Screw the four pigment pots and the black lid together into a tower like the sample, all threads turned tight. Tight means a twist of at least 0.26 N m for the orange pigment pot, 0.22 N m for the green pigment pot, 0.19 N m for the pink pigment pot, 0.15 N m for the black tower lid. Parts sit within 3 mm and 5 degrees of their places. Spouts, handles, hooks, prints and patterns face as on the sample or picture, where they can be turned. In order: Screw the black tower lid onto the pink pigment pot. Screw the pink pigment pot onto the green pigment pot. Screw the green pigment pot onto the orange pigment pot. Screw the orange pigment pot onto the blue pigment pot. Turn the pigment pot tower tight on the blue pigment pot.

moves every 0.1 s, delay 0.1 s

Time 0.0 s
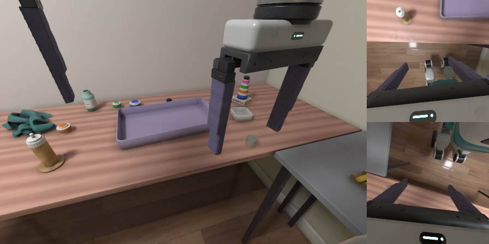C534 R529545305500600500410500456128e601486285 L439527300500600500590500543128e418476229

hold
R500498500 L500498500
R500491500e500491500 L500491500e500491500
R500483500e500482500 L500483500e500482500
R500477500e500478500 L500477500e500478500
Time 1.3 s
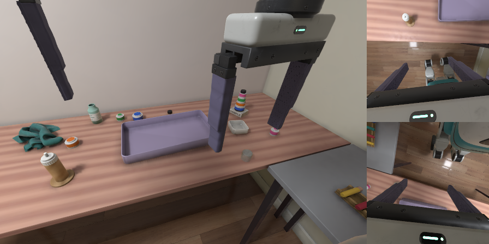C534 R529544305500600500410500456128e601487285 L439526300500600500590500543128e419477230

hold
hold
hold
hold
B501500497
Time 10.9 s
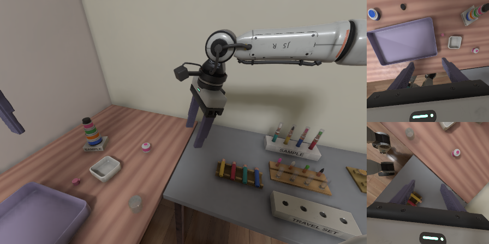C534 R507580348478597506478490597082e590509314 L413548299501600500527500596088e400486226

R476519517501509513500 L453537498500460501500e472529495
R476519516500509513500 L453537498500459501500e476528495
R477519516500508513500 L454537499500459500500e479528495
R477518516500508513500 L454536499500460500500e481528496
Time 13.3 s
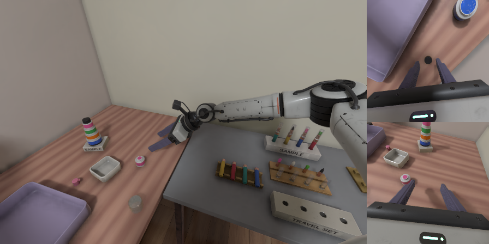C534 R470608373426565519525500597082e582538325 L343611296500600500410500456052e379530231

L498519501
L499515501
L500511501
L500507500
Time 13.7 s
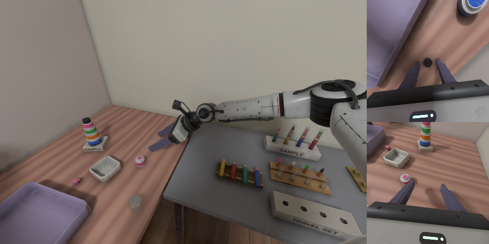C534 R470608373426565519525500597082e582538325 L342619296500600500410500456052e379534233

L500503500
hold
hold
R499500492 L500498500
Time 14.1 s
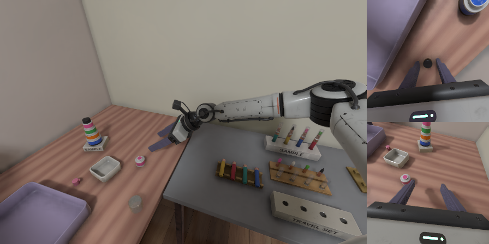C534 R470608373426565519525500597082e582538325 L342620297500600501410500456052e379535233

R498499484 L500497501
R497499475500501500500 L500497500
R497499470
R496499470e493472498
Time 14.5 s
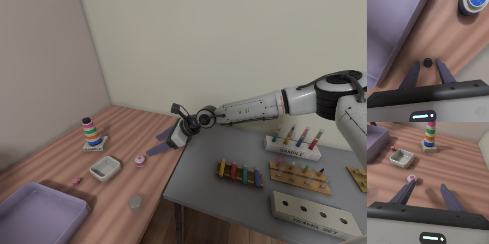C534 R469607365426565520526500597082e582533324 L342619297500600501410500456052e379535233

R496500471e494484499 L500500500
R492505476e499503501
R484512486e495519505
R479518495e485525508
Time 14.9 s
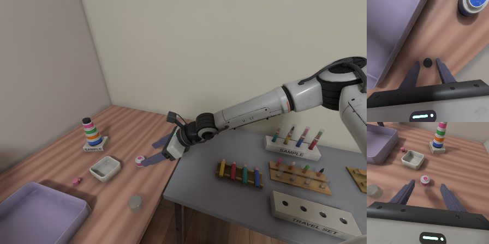C534 R467608354426565520526500597082e580527324 L342619297500600501410500456052e378534233

R478517501e483519507
R483514504e484513505
R488511504e488509503
R492506503e492506502 Le500499501
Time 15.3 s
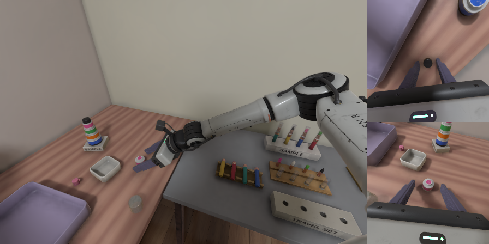C534 R458615354427565520526500597082e573535327 L342619297500600501410500456052e379534233

R496503501e497504501
Re501501500
hold
hold
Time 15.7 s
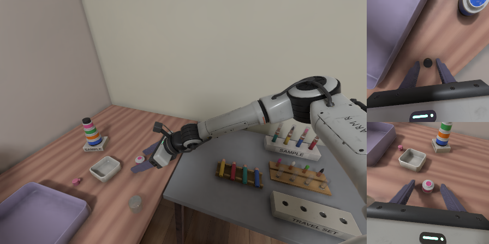C534 R457617354426565520526500597082e571537328 L342619297500600500410500456052e379534233

R500499500500501500460 L500500500500500500460
R500500500500501500460 L500500500500500500460
R500500500500500500460 L500500500500500500460
R500500500 L500500500500500500460
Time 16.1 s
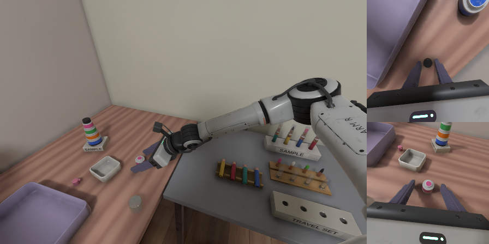C534 R457617354427565520527500596081e571538328 L342619297500600500410500456031e379534233

R500500500500500500460 L500500500500500500490
R500500500500500500460 L500500500500500500490
R500500500500500500460 L500500500500500500490
R500500500500500500460
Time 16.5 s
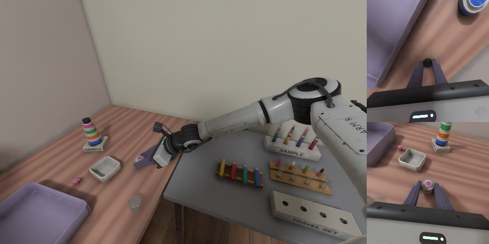C534 R457617355426565520527500596040e571538328 L342619297500600500410500456028e379534233

R500500500500500500490
R501500500500500500490
R501499500500500500490 L500494500
R500498500 L500482500
R500495500 L505469502500497500500
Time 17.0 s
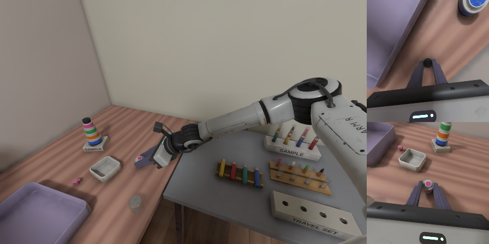C534 R457616354426565520527500596035e572538328 L342618297500600500410500456028e379534233

R500492500500499500500 L515459506500490500500
R500492499500498499500 L529462511500484500500
R500491497500496499500e493479499 L543476517500479499500
R500492497500495498500e492481499 L548491519499478499500
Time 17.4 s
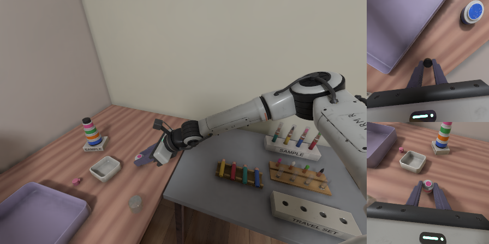C534 R457614354426565519525500597035e571534327 L349603299499600501417500444028e379525230

R500494497500493497500e496489499 L544497517499481499500
R500496495500492497500e503504500 L539499516500484500500
R500496492500489497500e510521501 L540500516501483500500
R501497490499484497500e511530501 L547500519500479500500e510495514
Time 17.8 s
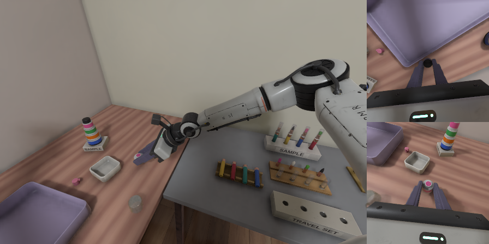C534 R457611353427568512516499599035e570529327 L368600307499600500436500423028e382521234

R501498488499479497500 L553500522500477499500
R501499486499476498500 L556501522500476499500
R501500485499476500500 L556500522500476499500
R501501485499476501500 L556499522500476500500
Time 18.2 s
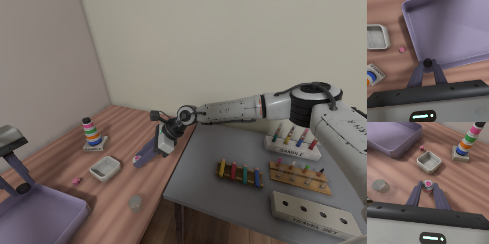C535 R457610348430571491487500599035e572541327 L390600316500600500464500407028e388518242

R501501486499477503500 L556500523500476500500
R501503487499479504500 L555500523501475500500
R501505489499482504500 L555501522501475500500
R501507492499487503500 L556501522500476499500
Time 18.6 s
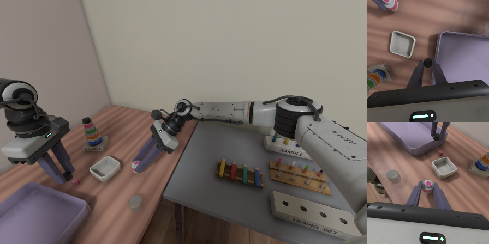C534 R458610342435568466455501589035e566550328 L414600326499600500500500400028e399516254

R501508495499492502500 L556502522500476499500e540501527
R501509497499495501500 L556503522500476500500
R500508498500497501500 L553502521501476500500
R500507499 L546502519501476500500
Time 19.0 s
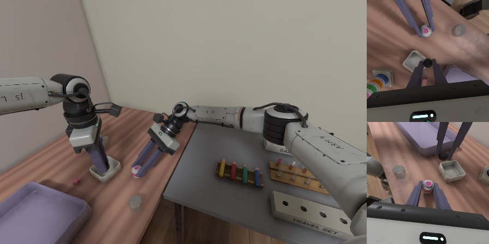C534 R458614339438565456442501582035e561554328 L438601335499600499536499407028e417517266

R500506500 L537501516501477500500
R500505500 L528501511500481500500
R500504500 L519501507500487500500
L509501504501494499500
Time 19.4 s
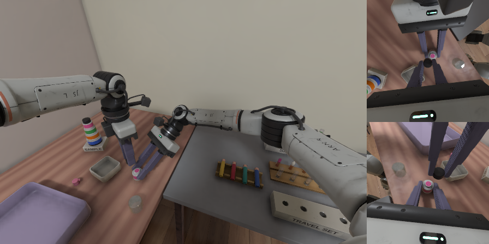C534 R458616339438565455441500581035e560556327 L455602342499600499564500423028e432521272

hold
hold
L499500500500500500500
R500501500500499500523
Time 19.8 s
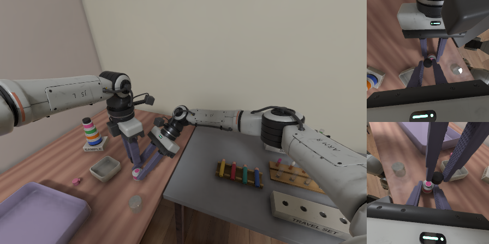C534 R458616339438565455441500581035e560556327 L458602343500600500568500427028e434522273

hold
L500500500
R500501500
hold
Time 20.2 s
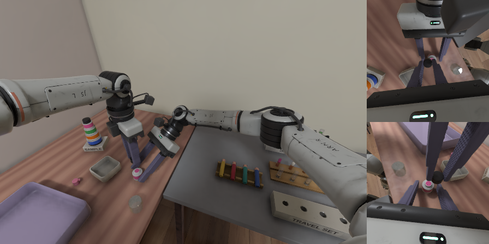C534 R458617339438564455441500580058e560556327 L458602343500600500569500427028e434522273

hold
R503496502 L501502498500498500500
R510489507 L502508493499493500500
R517481513 L502513491499490500500
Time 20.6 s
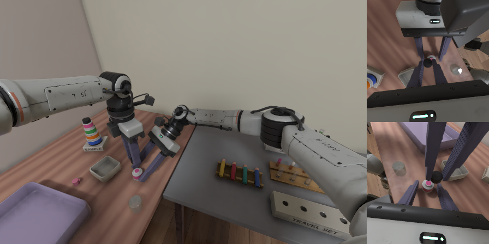C534 R459616339438565455441500580058e560556327 L458603342500600500570500429028e434522273

R523477516 L502516492500492500500
R523476516 L502515495500495500500
R519481513 L501513497
R512487509 L500511499500499500500
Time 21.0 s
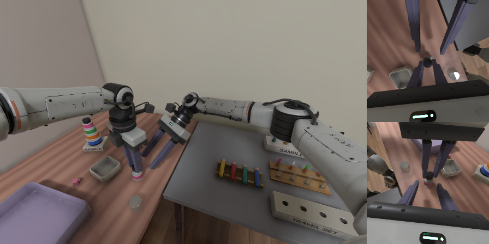C534 R468606346438565455441499581058e566552328 L459609340500600499577500437028e432522273

R505494504 L500508500
L500506500
hold
hold
R500501501
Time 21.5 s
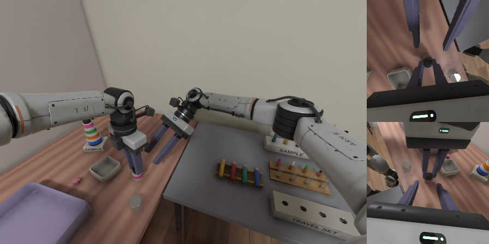C534 R470604348438565455441499580058e567550328 L459611340500600500578500437028e431523273

hold
L500506500500509500500
L500506500500530500500
L500506500500548500500
L500506500500556501500
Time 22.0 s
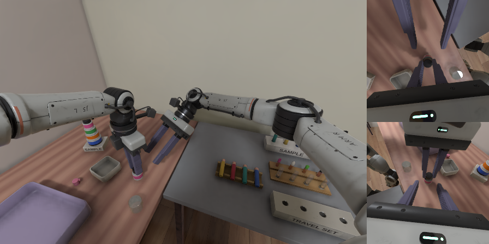C534 R471604348438565455441499580058e567550328 L459611340500600500564500423028e431524273

L500506500500557501500
L500506500500557500500
L500506499499557500500
L500506499500557500500
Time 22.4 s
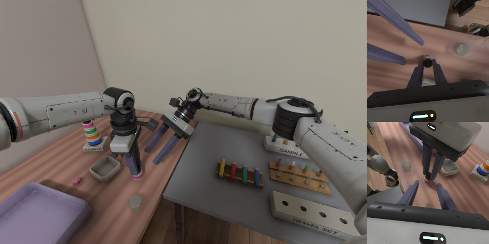C534 R471604348438565455441499580058e567550328 L459611340499600500487500401028e429526273

L500506499500557500500
L500506499499557500500
L500506499499556500500
L500506499500556500500e498504501
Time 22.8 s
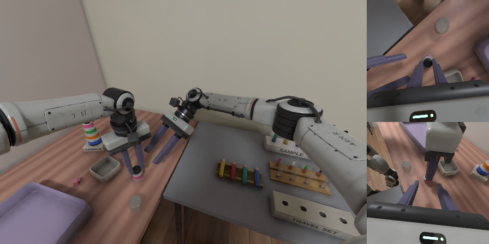C534 R471604348438565455441499580058e567550328 L459611340500600501418500443028e427529273

Re499496501 L500506499500557500500
L500506499499557500500
L499506499499557500500
R500501500 L499506499500557501500
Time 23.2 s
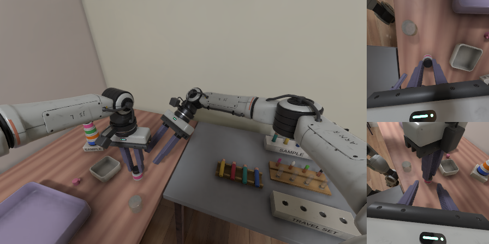C534 R471604348438565455441499580058e567549328 L459611340500600501403500523028e426530273

L499506499500557501500
L499506500499557501500
L499506500499556500500
L499506500500556500500
